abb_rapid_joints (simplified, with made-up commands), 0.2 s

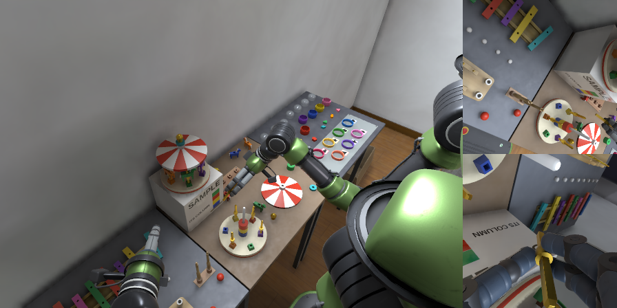R joints -16 6 120 4 -98 -81, 519 12 196, 21 77 -60, -41 63 67, 3, tips 0 -11 145, 12 10 147, -12 9 146. L joints 51 12 135 86 -107 130, 437 368 337, 52 -27 -81, 44 -73 52, 126, tips 0 75 145, 12 -74 147, -12 -74 147. Torso joints 584. Base. Camera 123 457 934, 48 -53 -70, -75 -67 0
T_ROB_R: MoveAbsJ [-16.0,5.8,120.1,3.7,-98.3,-80.8], v10, fine, tool0;
T_ROB_R: g_MoveTo 3.2;
T_ROB_R: Set_thumb [0.0,-10.8,145.3];
T_ROB_R: Set_index [11.5,9.6,146.7];
T_ROB_R: Set_middle [-11.5,9.3,146.3];
T_ROB_L: MoveAbsJ [51.1,11.8,135.1,85.8,-107.1,129.6], v10, fine, tool0;
T_ROB_L: g_MoveTo 126.1;
T_ROB_L: Set_thumb [0.0,75.2,145.4];
T_ROB_L: Set_index [11.5,-74.1,146.5];
T_ROB_L: Set_middle [-11.5,-74.1,146.5];
Set_torso [583.6];
Set_base [0.0,0.0,0.0];

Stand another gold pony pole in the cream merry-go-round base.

T_ROB_R: MoveAbsJ [-25.2,9.6,113.6,-9.9,-95.5,-97.7], v300, fine, tool0;
T_ROB_R: g_MoveTo 0.0;
T_ROB_R: Set_thumb [0.0,-3.6,142.4];
T_ROB_R: Set_index [11.5,1.8,143.7];
T_ROB_R: Set_middle [-11.5,3.6,144.2];
T_ROB_L: MoveAbsJ [51.1,11.8,135.1,85.9,-107.1,129.6], v10, fine, tool0;
Set_base [-0.1,0.0,0.0];
